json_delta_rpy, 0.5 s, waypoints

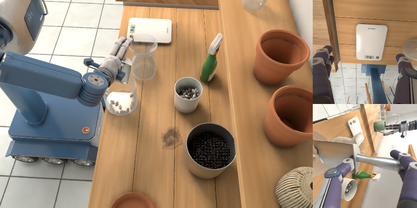R 560 -228 272, 22 88 -41, 24 36 90, 71, tips 0 -26 152, 12 59 146, -12 65 145. L 666 225 260, 2 0 -100, 0 -100 0, 126, tips 0 75 145, 12 -74 147, -12 -74 147. Camera 692 -834 950, -1 53 -85, 100 5 2

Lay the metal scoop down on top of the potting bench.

{"right": {"position": {"x": 23.8, "y": -48.6, "z": -11.7}, "rotation": {"roll": -30.8, "pitch": 1.8, "yaw": 2.1}, "grip": 0.45, "thumb": {"thumb_x": 0.0, "thumb_y": 21.6, "thumb_z": -6.2}, "index": {"index_x": -1.0, "index_y": -11.8, "index_z": 2.0}, "middle": {"middle_x": 0.0, "middle_y": -17.2, "middle_z": 3.5}}, "left": {"position": {"x": -1.0, "y": -0.3, "z": -0.3}, "rotation": {"roll": 0.0, "pitch": 0.1, "yaw": 0.0}}}
